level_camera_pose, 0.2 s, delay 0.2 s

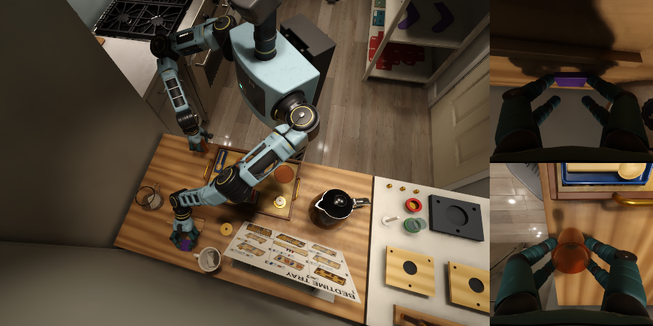R -305 973 524, 0 100 0, -26 0 -97, 37, tips 19 -27 131, 19 26 131, -19 28 131, -19 -29 131. L -347 1008 64, -7 70 -71, 99 0 -10, 44, tips 19 29 131, 19 -31 131, -19 -25 130, -19 25 130. Base. Camera 1035, -8 92 39, 100 9 0
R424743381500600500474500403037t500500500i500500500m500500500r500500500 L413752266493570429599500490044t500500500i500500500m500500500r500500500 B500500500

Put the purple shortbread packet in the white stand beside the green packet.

R424743381500600500474500403022t500503499i500495499m500495499r500505499 L414749266493570429599500490029t500495499i500510498m500504500r500497500
